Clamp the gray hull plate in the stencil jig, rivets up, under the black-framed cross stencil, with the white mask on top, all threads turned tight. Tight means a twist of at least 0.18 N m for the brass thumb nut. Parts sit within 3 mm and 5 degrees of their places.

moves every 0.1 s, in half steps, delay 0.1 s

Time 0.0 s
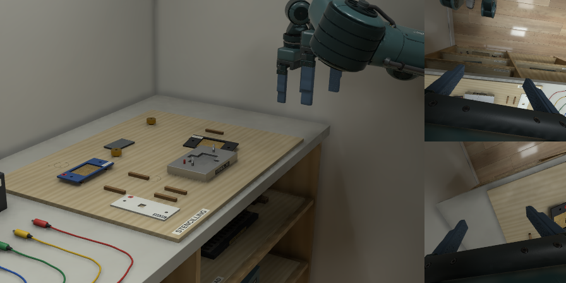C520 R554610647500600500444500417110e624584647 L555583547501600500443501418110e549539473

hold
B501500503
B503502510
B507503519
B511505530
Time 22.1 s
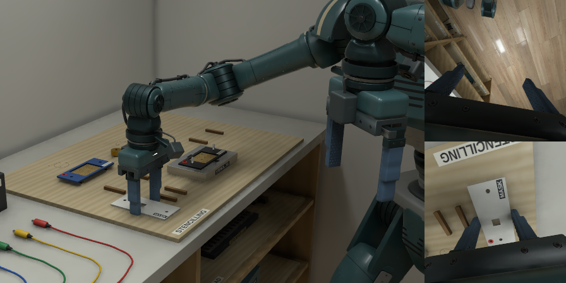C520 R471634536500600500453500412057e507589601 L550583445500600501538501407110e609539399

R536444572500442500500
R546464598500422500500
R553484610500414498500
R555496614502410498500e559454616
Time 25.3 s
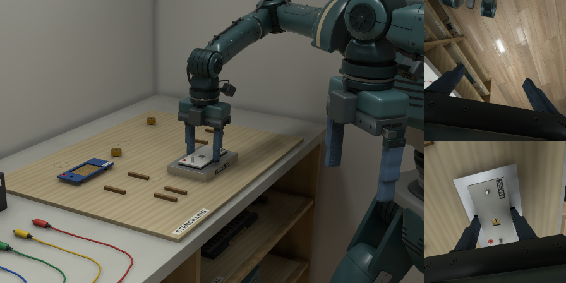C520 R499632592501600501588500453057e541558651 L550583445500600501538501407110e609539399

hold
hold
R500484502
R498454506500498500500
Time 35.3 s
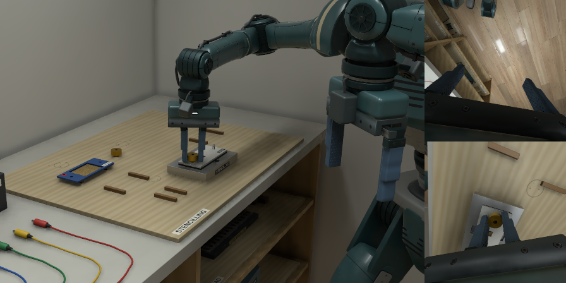C520 R493630581500600500401500511025e533570645 L551583445500600501538501407110e609539399

R500500500500440500500
R500498500500396500500
R500500500500386500500
R500500500502386500500
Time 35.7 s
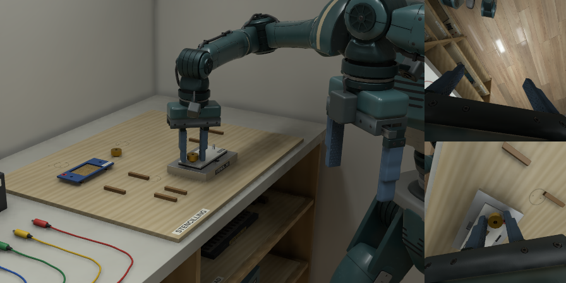C520 R493630581500600500411500455032e533570645 L551583445500600501538501407110e609539399

R498500500502386500500
R500500500500384500500
R500500500500386500500
R500500500502386500500
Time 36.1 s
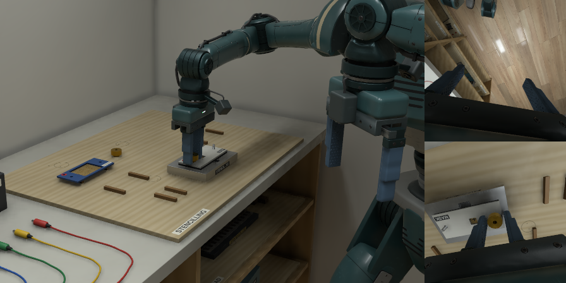C520 R493630581499600500473500404032e533570645 L550583445500600501538501407110e609539399

R500500500502386500500
R500500500502386498500
R500500500502386498500
R500500500500386500500
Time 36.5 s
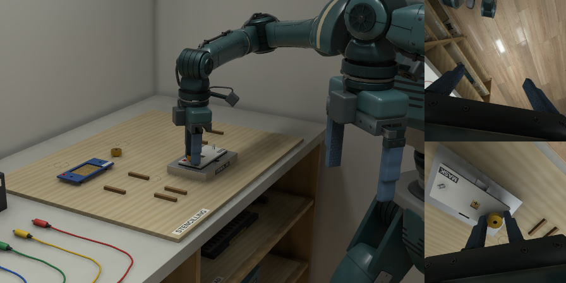C520 R493630581500600500552500414032e533570645 L550583445500600501538501407110e609539399

R500500500500386500500
R500500500502386500500
R500500500502384500500
R500500500502384500500
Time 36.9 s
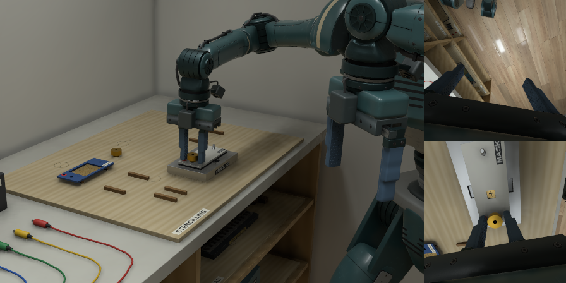C520 R493630581499600500598501480032e533569645 L550583445500600501538501407110e609539399

R500500500502386498500
R500500500502386498500
R500500500500386500500e498492498
R500500500500386500500
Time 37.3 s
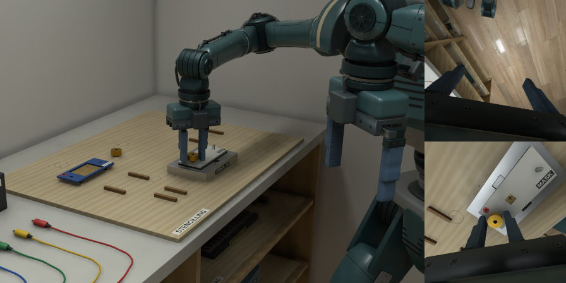C520 R493630581500600500581500558032e532569645 L550583445500600501538501407110e609539399

R500500500500402500484
R500502500500476500500
R500500500500560500500
R500500500500606500500
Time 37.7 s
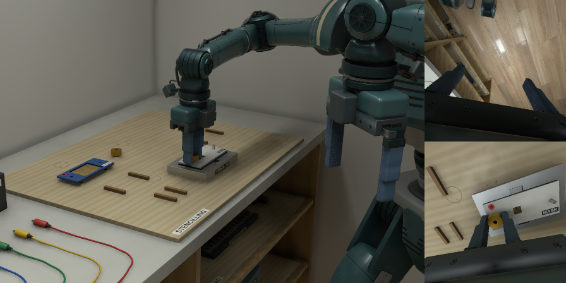C520 R493630581500600500568500573025e532569645 L550583445500600501538501407110e609539399

R500500500498614500500
R500500498498614502500
R500500498500614502500
R500500498498614500500
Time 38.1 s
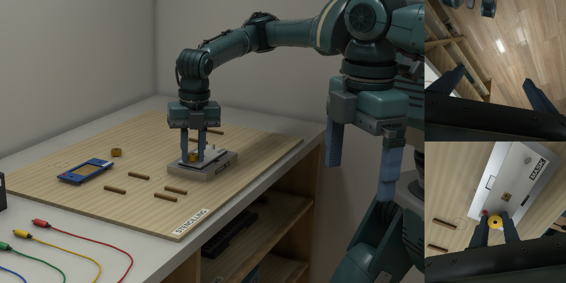C520 R493630581499600501600501500024e532569645 L550583445500600501538501407110e609539399

R500500500498614500500
R500500500498614502500
R500500500500614502500
R500500500498614502500e500496500
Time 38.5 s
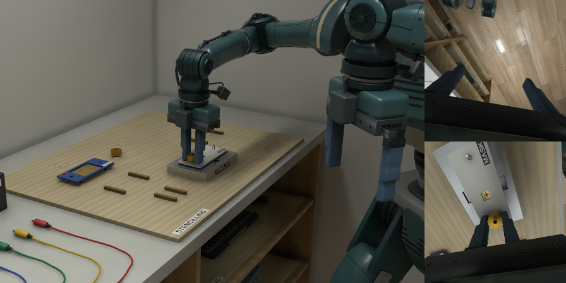C520 R493630581499600500568501427024e533570645 L550583445500600501538501407110e609539399

R500500500498614500500
R500500500498616500500
R500500500500614500490
R500500500498614500500
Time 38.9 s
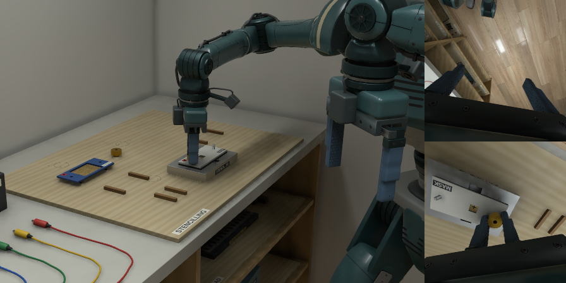C520 R493630581500600500493500400023e533570645 L550583445500600501538501407110e609539399

R500500498498614500500
R500500498498616502500
R500498498498616502500
R500498498498614502500
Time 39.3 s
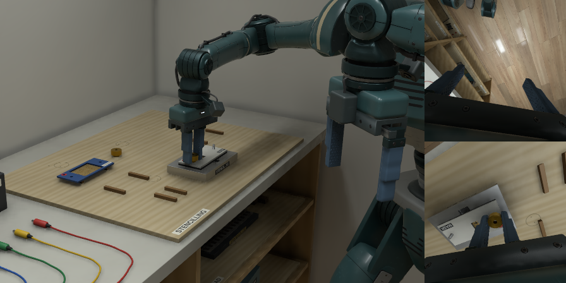C520 R493630581500600501422500438023e533571644 L550583445500600501538501407110e609539399

R500498498498614502500e500494502
R500498498498614502500
R500498498498606502500
R500498498498570502500
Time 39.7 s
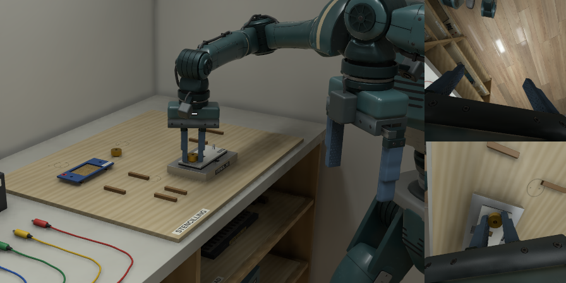C520 R493630581501600501401500513023e533571644 L550583445500600501538501407110e609539399

hold
hold
hold
R500498498500450502510
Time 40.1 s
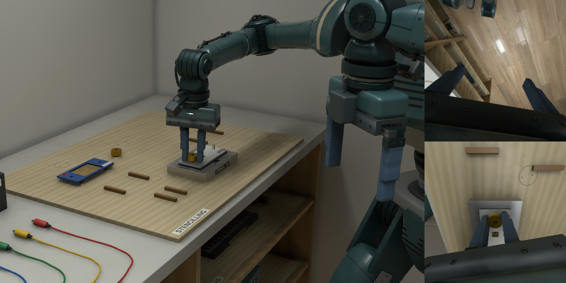C520 R493630581501600501403500525023e533571644 L550583445500600501538501407110e609539399

R500498498500402502509
R500500500500380500500
R500500502500378500500
R500500502500378500500
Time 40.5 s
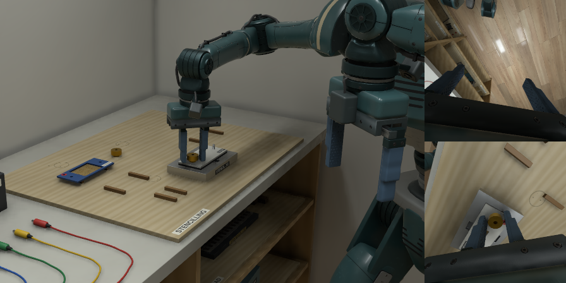C520 R493630581500600500413500450032e533570645 L550583445500600501538501407110e609539399

R500500500502378500500
R498500500502378500500
R500500500502378498500
R500500500502378498500
